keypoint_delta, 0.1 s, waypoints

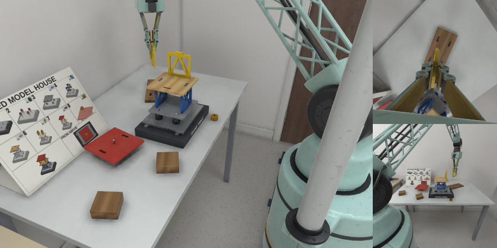R -160 461 1361, -2 100 3, 96 1 29, 6. Base. Camera 722, 0 55 83, 100 -1 0

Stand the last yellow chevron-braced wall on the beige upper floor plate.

R507459468510500496497500493 B500500500
